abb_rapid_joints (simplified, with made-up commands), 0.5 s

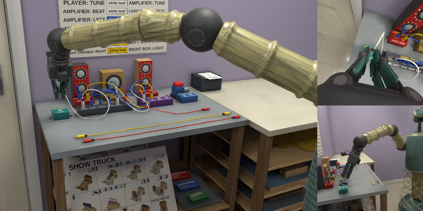R joints 118 -17 -9 41 -4 -56 47, 1092 -59 116, 40 -24 -88, -53 -85 -1, 11. Torso joints 525. Base. Camera 131 739 503, 51 -79 -34, -83 -55 3
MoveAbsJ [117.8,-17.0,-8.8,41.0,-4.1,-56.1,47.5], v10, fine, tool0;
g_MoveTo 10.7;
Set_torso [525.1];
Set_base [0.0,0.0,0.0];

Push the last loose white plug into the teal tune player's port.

MoveAbsJ [117.1,-17.2,-9.1,42.4,-4.2,-54.1,47.8], v50, fine, tool0;
g_MoveTo 0.0;
